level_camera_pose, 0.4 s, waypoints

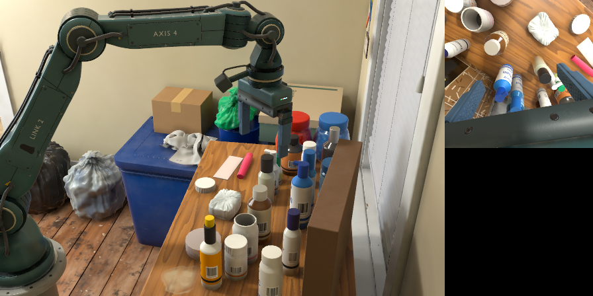R 75 454 862, 0 100 0, -56 0 83, 110. Camera 656, -1 48 88, 100 1 0
R519613466500600500444500583110

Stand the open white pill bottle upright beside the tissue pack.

R517615462500600500439500579093
